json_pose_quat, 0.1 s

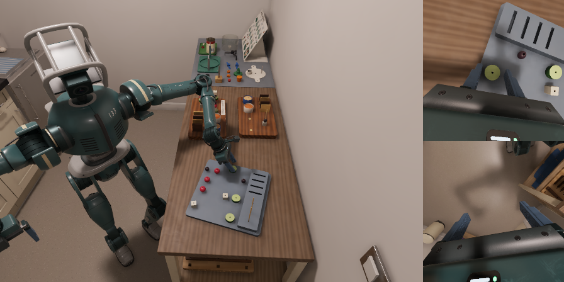R 333 -417 233, 0 0 -100, 0 100 0, 110. L 460 418 51, 40 30 -86, 59 -81 -1, 49. Base. Camera 976 -233 1011, -51 50 -70, 70 72 0
{"right": {"position": [0.333, -0.417, 0.233], "rotation": [0.000, 0.000, -1.000, 0.000], "gripper": 0.110}, "left": {"position": [0.460, 0.418, 0.051], "rotation": [0.083, -0.919, -0.297, -0.247], "gripper": 0.049}, "base": [0.000, 0.000, 0.000]}

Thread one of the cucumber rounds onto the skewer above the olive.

{"left": {"position": [0.460, 0.418, 0.037], "gripper": 0.048}}
